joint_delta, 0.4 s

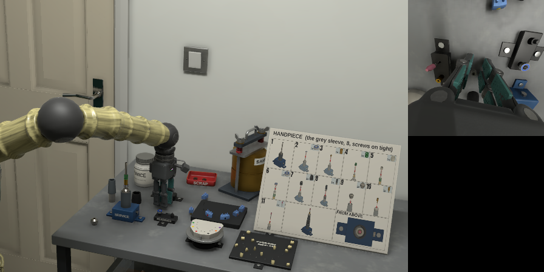R joints 126 33 49 101 -62 -68 87, 754 -148 28, 0 0 -100, -57 -82 0, 23. Torso joints 511. Base. Camera 562 -1902 896, 17 93 -34, 99 -16 5

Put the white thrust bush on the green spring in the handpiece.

R497499497502497506501500 B500500500
